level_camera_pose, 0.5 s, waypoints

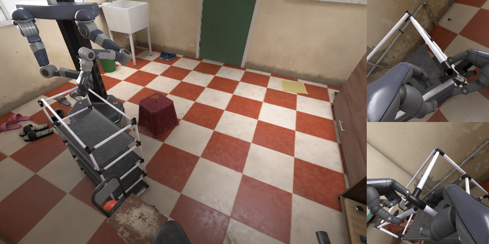R -663 699 1080, 77 2 -64, -64 1 -77, 35, tips 15 22 124, 23 72 125, 6 72 125, -10 40 66, -21 39 60. L -623 660 1049, 17 97 19, 64 -25 73, 32, tips 15 -24 124, 24 -70 126, 6 -70 126, -10 -40 66, -21 -39 59. Base. Camera 1392, 1 67 74, 100 -1 0
R334675520577502436436501423035t500500500i500500500m500500500r500500500l500500500 L344665512517597519564475573032t500500500i500500500m500500500r500500500l500500500 B500500500

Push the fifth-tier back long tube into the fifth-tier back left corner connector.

R334675520577502436436501423025t500506500i500493500m500495500r500500499 L344665512517597519564475573018t500493500i500508500m500508500r500500499l500500499
